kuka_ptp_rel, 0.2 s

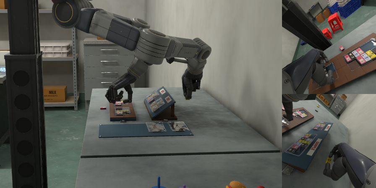R joints 25 70 -90 69 102 -58 -54, 510 -5 72, -2 1 -100, 2 100 1, 10, tips 18 29 107, 18 64 108, 7 44 66, -10 40 59, -21 40 53. L joints 23 73 -113 100 106 -80 -104, 242 74 37, 0 4 -100, 100 2 0, 16, tips 17 -25 107, 17 -68 108, 6 -43 74, -10 -41 65, -21 -40 58. Torso joints 571. Base. Camera 191 -1601 407, 8 98 -19, 100 -8 0

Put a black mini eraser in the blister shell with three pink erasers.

R: PTP_REL {A1 2.02, A2 3.04, A3 -2.89, A4 10.72, A5 -6.94, A6 6.11, A7 20.70}
R: GRIP(0.0)
L: PTP_REL {A1 5.20, A2 2.05, A3 -1.54, A4 2.78, A5 0.28, A6 -0.63, A7 -2.59}
L: GRIP(16.6)
SET_torso({t1 -1.3})
